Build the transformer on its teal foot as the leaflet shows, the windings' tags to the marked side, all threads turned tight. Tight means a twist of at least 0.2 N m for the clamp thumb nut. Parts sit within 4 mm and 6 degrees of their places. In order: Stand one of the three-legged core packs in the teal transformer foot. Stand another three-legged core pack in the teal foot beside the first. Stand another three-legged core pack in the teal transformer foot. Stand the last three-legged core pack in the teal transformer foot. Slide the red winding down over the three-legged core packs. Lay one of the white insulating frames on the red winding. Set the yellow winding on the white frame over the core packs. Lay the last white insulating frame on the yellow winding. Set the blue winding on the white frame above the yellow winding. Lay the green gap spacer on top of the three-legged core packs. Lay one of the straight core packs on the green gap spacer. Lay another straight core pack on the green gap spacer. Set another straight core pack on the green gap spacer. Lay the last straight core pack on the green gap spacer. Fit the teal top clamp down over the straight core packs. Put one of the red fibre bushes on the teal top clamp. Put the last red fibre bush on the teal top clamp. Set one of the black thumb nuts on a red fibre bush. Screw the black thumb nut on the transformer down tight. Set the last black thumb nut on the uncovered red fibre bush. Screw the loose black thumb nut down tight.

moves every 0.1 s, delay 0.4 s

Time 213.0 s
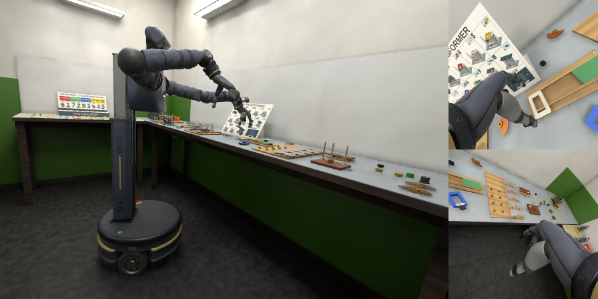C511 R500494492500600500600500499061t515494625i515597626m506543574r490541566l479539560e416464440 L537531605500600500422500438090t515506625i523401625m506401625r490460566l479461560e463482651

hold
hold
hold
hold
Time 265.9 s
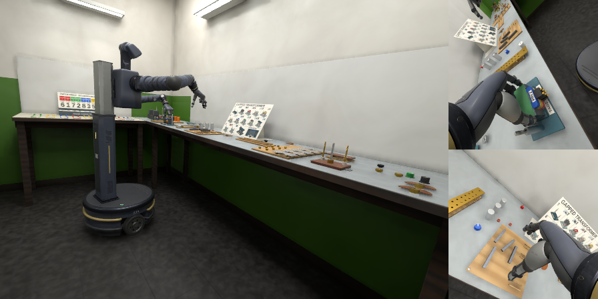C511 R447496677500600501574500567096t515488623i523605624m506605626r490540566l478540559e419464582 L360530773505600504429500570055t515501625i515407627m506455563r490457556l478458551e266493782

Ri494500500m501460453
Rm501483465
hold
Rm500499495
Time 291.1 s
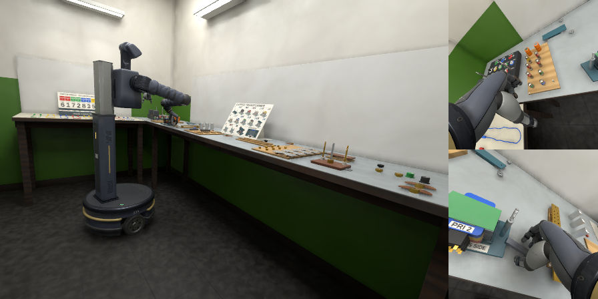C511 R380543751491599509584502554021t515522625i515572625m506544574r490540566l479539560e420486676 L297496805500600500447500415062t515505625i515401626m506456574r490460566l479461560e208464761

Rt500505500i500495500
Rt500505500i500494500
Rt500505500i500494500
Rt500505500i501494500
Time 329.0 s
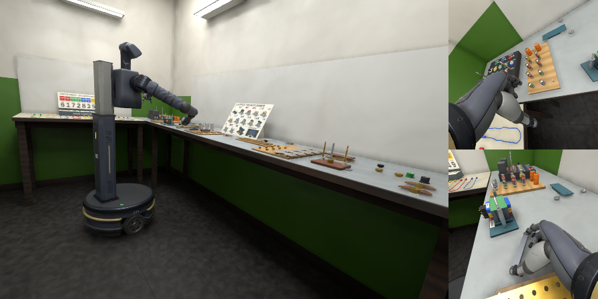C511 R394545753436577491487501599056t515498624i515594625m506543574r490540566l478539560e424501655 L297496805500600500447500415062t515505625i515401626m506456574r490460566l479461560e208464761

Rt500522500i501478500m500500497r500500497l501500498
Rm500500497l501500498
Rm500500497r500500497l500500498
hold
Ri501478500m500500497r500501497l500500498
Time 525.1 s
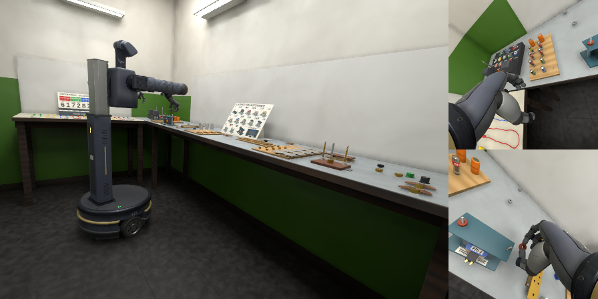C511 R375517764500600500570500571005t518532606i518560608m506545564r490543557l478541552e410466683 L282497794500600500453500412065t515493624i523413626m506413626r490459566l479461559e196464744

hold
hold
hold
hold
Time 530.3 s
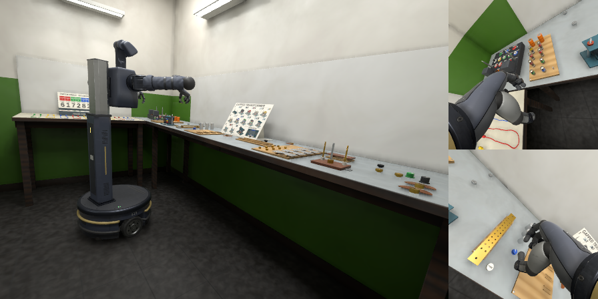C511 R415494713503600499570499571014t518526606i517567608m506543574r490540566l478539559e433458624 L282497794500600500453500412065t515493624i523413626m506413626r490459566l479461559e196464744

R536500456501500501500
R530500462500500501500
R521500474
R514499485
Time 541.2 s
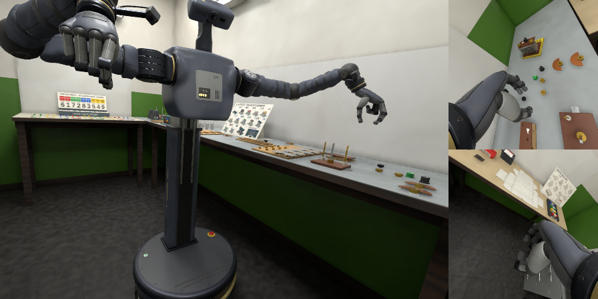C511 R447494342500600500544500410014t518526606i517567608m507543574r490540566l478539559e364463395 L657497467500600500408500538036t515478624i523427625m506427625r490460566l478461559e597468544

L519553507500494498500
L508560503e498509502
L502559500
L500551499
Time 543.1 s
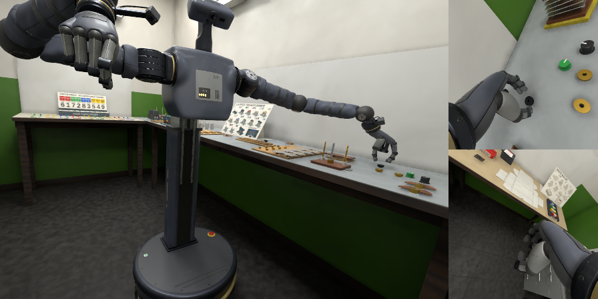C511 R447494342500600500544500410014t518526606i517567608m507543574r490540566l478539559e364463395 L683541477501600500401501514039t515480624i523427625m506426625r490460566l478461559e599482535

hold
Lt500496500i500504500m500504500
Lt500488500i500511500m500512500
Li500511500
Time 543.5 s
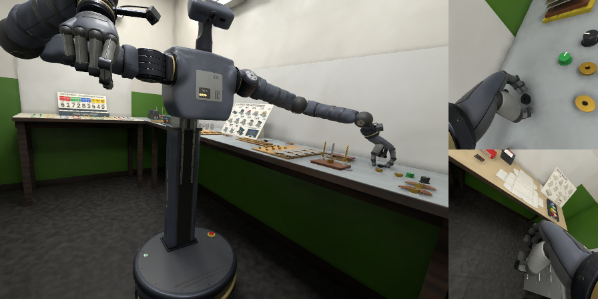C511 R447494342500600500544500410014t518526606i517567608m507543574r490540566l478539559e364463395 L684544477501600500401501514039t515480624i523427625m506426625r490460566l478461559e599484534

Lt500492500i500504500m500504500
Lt500497499i500501499m500501499
Lt501492497i500503498m500503498r500500497l501500498
Lt501488496i499507498m500506497
Lt501489497r500500497l501500497
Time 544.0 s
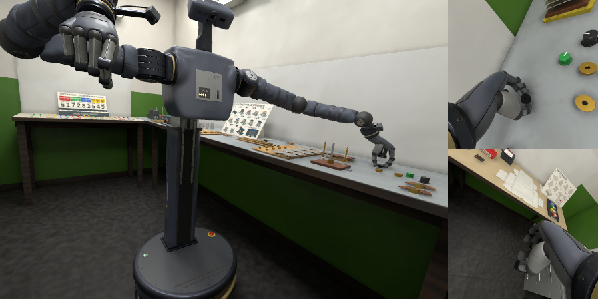C511 R447494342500600500544500410014t518526606i517567608m507543574r490540566l478539559e364463395 L684544477501600500401501514021t515472624i523436626m506436625r490460566l478461559e599484534

Lm499506498r500500497
Li499507498l500500498
Lt501489497r500500497l500500498
Lm500505499r500500497l500499498
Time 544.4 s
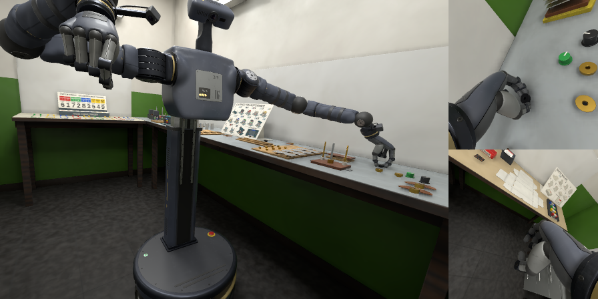C511 R447494342500600500544500410014t518526606i517567608m507543574r490540566l478539559e364463395 L684545477501600500401501514019t515469623i524436625m507436624r490460563l479460557e599484534

hold
L500499500t501488497r500499497l500499498
L500494500
L500488500
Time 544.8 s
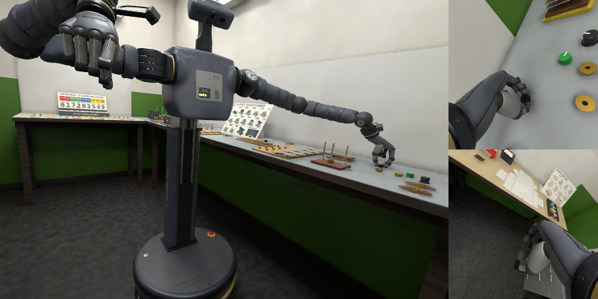C511 R447494342500600500544500410014t518526606i517567608m507543574r490540566l478539559e364463395 L684544477501600500401501514018t515470624i524437625m506437624r491460560l479460555e599484534

L500478500m500506498r499499499l500499498
L500467500
L500453500
L499442500r500498499
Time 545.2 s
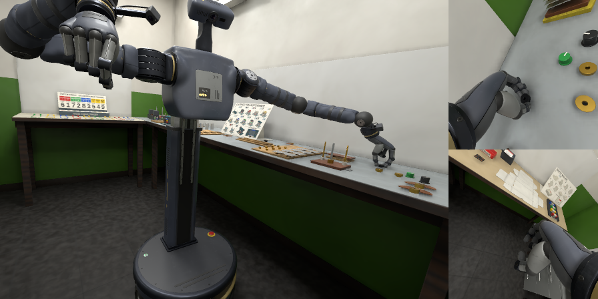C511 R447494342500600500544500410014t518526606i517567608m507543574r490540566l478539559e364463395 L684543477501600500401501514018t515469624i524437625m506437625r491459557l479459552e599483534

L499435500
L496435499500501500500
L486442495500504500500
L473452490500507501500
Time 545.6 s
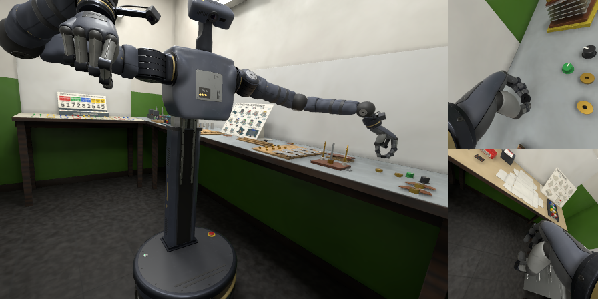C511 R447494342500600500544500410014t518526606i517567608m507543574r490540566l478539559e364463395 L684527477502600500401502514018t515470624i524437625m506437625r490458556l478458551e599478536

L457467485500512501500
L445481480500515500500
L439493478501517500500
L437499477500518501500
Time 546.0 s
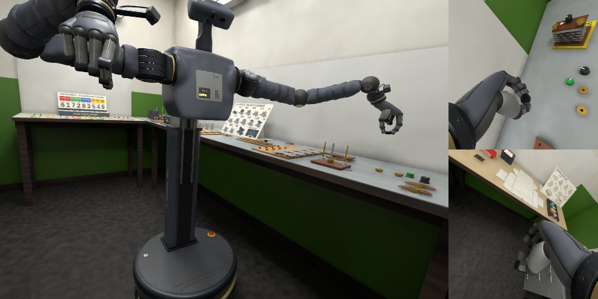C511 R447494342500600500544500410014t518526606i517567608m507543574r490540566l478539559e364463395 L678499475501600499402501520018t515470624i524437625m506437625r490457556l478458551e600473537

L437502477500518502500
L436502477500518502500
L436501476500518501500
L438501477500517501500
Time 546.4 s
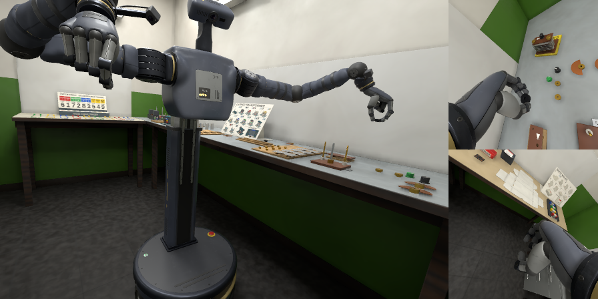C511 R447494342500600500544500410014t518526606i517567608m506543574r490540566l478539559e364463395 L656493468502600500408502539018t515470624i524437625m506437625r490457556l478458551e595466547

L445501479500515502500
L455501483500513502500
L469501488499509501500
L481501492499505501500
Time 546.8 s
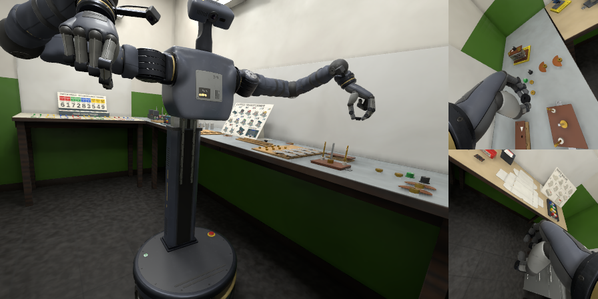C511 R447494342500600500544500410014t518526606i517567608m507543574r490540566l478539559e364463395 L626494457502600500423501564018t515470624i524437625m506437625r490457556l478458551e593463551

L491500496500503501500
L497500499
hold
hold
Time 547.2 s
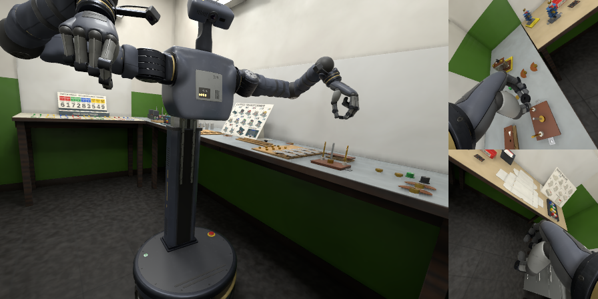C511 R447494342500600500544500410014t518526606i517567608m507543574r490540566l478539559e364463395 L612494452501600500432501574018t515470624i524437625m506437625r490457556l478458551e594464549

B498500500
B493500501
B486500502
B479500504
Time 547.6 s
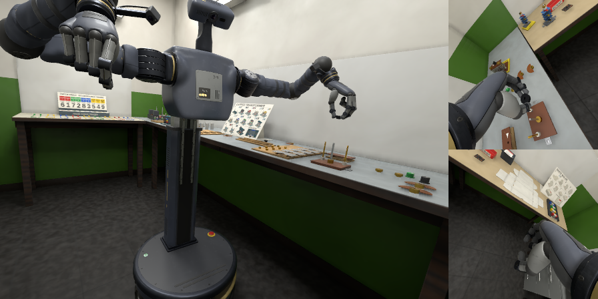C511 R447494342500600500544500410014t518526606i517567608m507543574r490540566l478539559e364463395 L611494452500600500434500575018t515470624i524437625m506437625r490457556l478458551e594465549

B472500505
B464500506
Lt500488497 B458500507
B452500508
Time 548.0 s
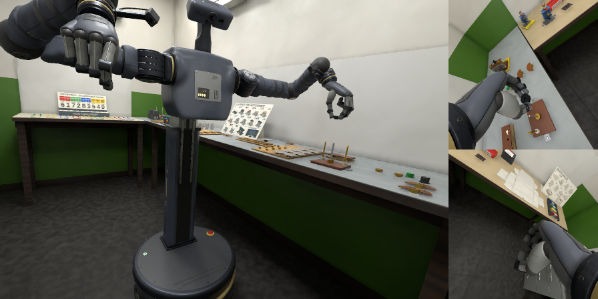C511 R445494347500600500544500410014t518526606i517567608m507543574r490540566l478539559e361463399 L607494458500600500433500574018t515470624i524437625m506437625r490457556l478458551e591465554

B447499509
B441499510
B437499509
B434500509
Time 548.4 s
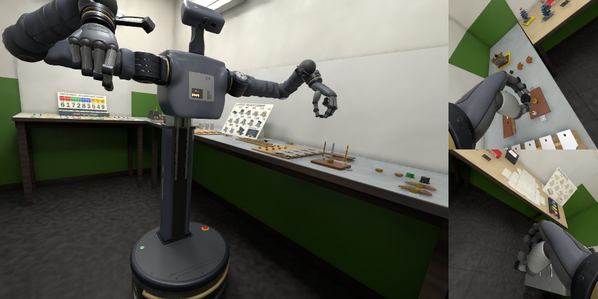C511 R438494360500600500546500411014t518526606i517567608m507543574r490540566l478539559e353463411 L599494474500600500432500573018t515470624i524437625m506437625r490457556l478458551e580465571

B431499510
B429499512
B427499512
B427499510
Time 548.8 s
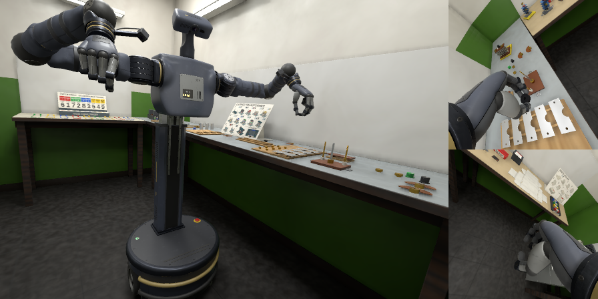C511 R427494381500600500549500413014t518526606i517567608m507543574r490540566l478539559e340463430 L584494500500600500430500571018t514470624i524437625m506437625r490457556l478458551e563465596

B427499511
B428499511
B430499511
B432499510
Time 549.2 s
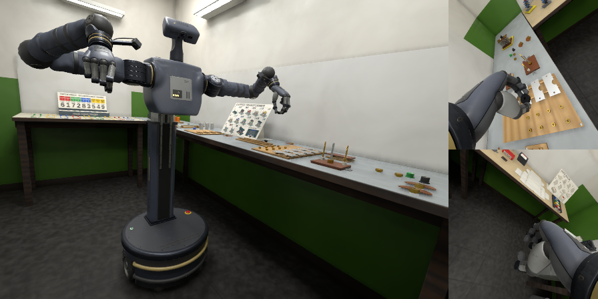C511 R413494406500600500552500414014t518526606i517567608m506543574r490540566l478539559e325463451 L566494530500600500427500568018t514470624i524437625m506437625r490457556l478458551e541465625

B435500509
B439500509
B444500510
B450499510
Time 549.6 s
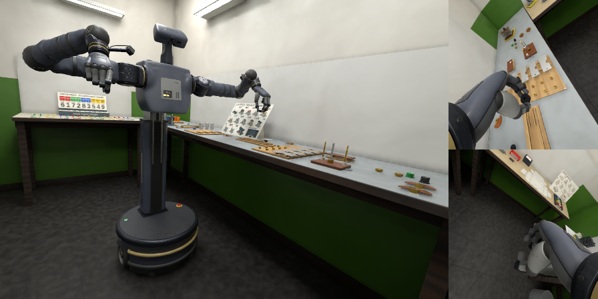C511 R399493429500600500555500416014t518526606i517567608m507543574r490540566l478539559e309463471 L547494558500600500425500566018t514470624i524437625m506437625r490457556l478458551e519465653

B455500508
B461500505
B468500504
B475500505
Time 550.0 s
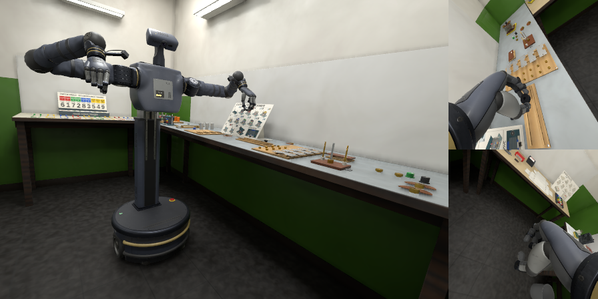C511 R386493447500600500557500418014t518526606i517567608m507543574r490540566l478539559e296463487 L531494581500600500423500564018t514470624i524437625m506437625r490457556l478458551e501465674

B482500504
B489500502
hold
B500500504
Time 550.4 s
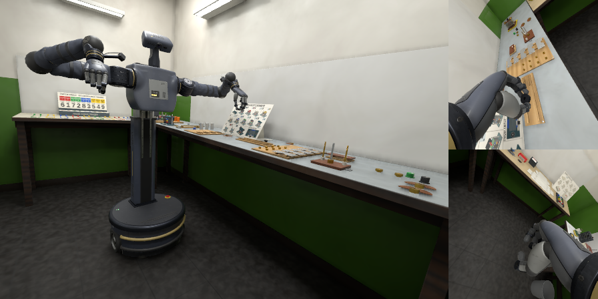C511 R378493459500600500558500419014t518526606i517567608m507543574r490540566l478539559e288463496 L521494594500600500422500563018t514470624i524437625m506437625r490457556l478458551e490464686

B501500510
B500500517
B500500523
B500500529
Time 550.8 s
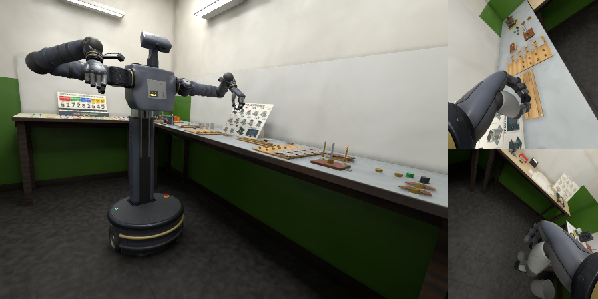C511 R378494460500600500558500419014t518526606i517567608m507543574r490540566l478539559e286463498 L520494596500600500422500562018t514470624i524437625m506437625r490457556l478458551e488465689

R501500500 L500500501 B500500535
B500500541
R501500500 L500500501 B500500547
B500500552
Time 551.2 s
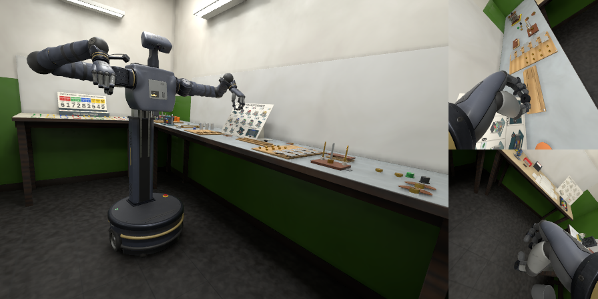C511 R388493461500600500564500423014t518526606i517567608m507543574r490540566l478539559e294463493 L521494606500600500418500557018t514470624i524437625m506437625r490457556l478458551e482465696

B500500556
L500500501500499500500 B500500560
B500500565
R500500501 B500500570
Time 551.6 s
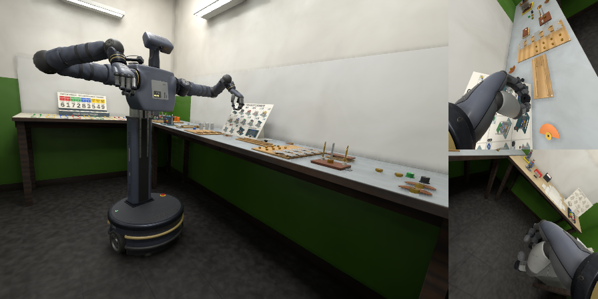C511 R411494465500600500575500434014t518526606i517567608m507543574r490540566l478539559e311463483 L520494630500600500410500544018t514470624i524437625m506437625r490457556l478458551e469464711

B500500573
B500500576
B500500579
R500500500 B500500582
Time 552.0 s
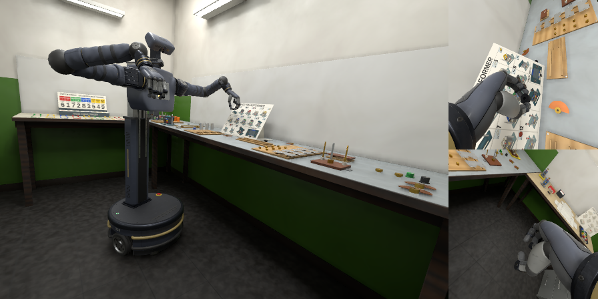C511 R436494474500600500585500447014t518526606i517567608m507543574r490540566l478539559e336463474 L514494655500600500404500527018t514469624i524437625m506437625r490457556l478458551e448464728

B500500583
B500500585
B500500586
B500500587
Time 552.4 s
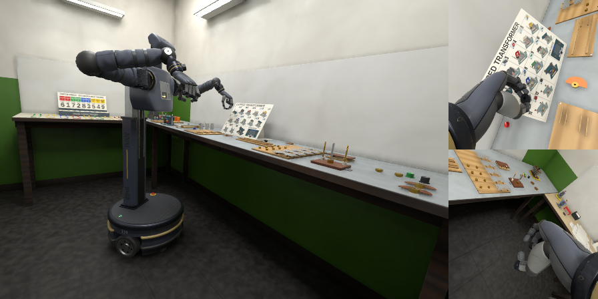C511 R466494493500600500595500469014t518526606i517567608m507543574r490540566l478539559e369463470 L500494687500600500400500504018t514469624i524437625m506437625r490457556l478458551e419464743

L499499500 B500500587
B500500586
B500500585
B500500584
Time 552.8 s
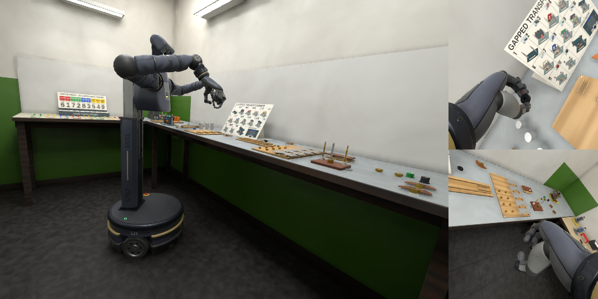C511 R492494521500600500600500494014t518526606i517567608m507543574r490540566l478539559e405463474 L477494717500600500402500478018t514469624i524437625m506437625r490457556l478458551e384464750

Lt502488496i498507498m501506497 B500500583
B500500581
B500500578
B500500574
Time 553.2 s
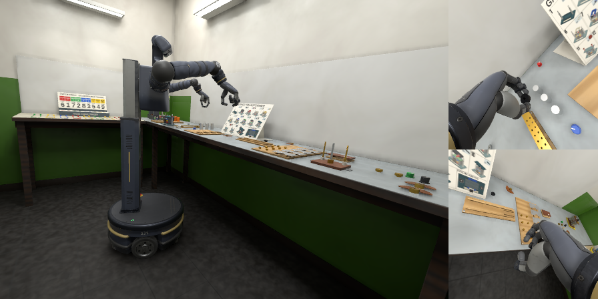C511 R511494555500600500598500519014t518526606i517567608m507543574r490540566l478539559e438463487 L446494741500600500411500454018t514469624i524437625m506437625r490457556l478458551e348464749

B500500571
B500500567
B500500563
L500500500 B500500558
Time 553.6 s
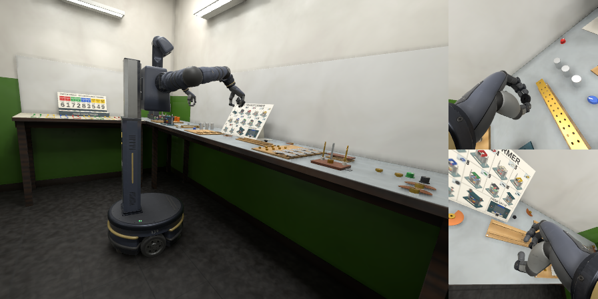C511 R521494593500600500590500544014t518526606i517567608m507543574r490540566l478539559e465463506 L410494756500600500426500433018t515470624i523437625m507437624r490457556l478458551e316464740

B500500553
L501500500 B500500548
B500500543
R501500499 B500500537
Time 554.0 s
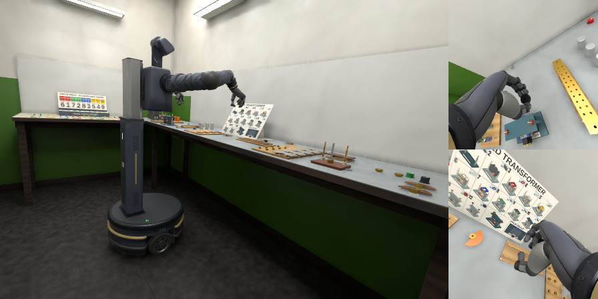C511 R521494621500600500580500560014t518526606i517567608m507543574r490540566l478539559e483463526 L382494760500600500440500420018t515470624i523437625m507437624r490457556l478458551e292464727

B500500531
B500500525
R500500499 L501499499 B500500519
B500500513
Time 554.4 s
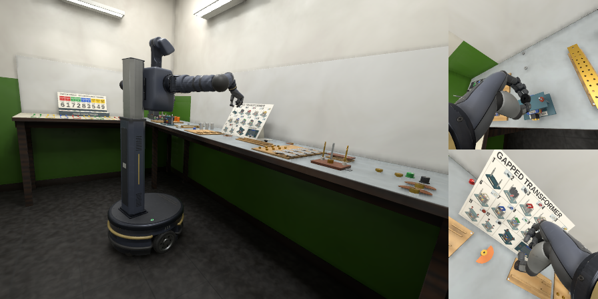C511 R519494637500600500573500568014t518526606i517567608m507543574r490540566l478539559e494463542 L366494761500600500449500414018t515470624i523437625m507437624r490457556l478458551e278464716

R500500499 L501500500 B500500507
L501500500
Lt501489497i500506499m499503499
Lt500492498i500505499
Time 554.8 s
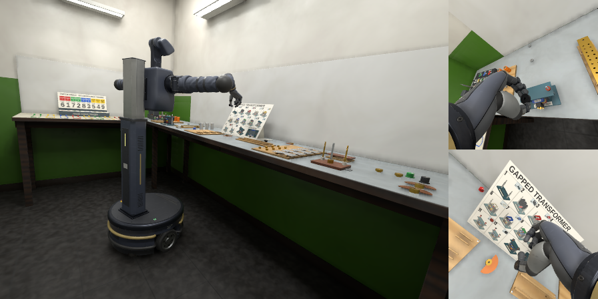C511 R517494646500600500569500573014t518526606i517567608m506543574r490540566l478539559e497463549 L357494760500600500454500411018t515470624i523436625m507438624r490457556l478458551e272464710

hold
Lm500503499
hold
hold
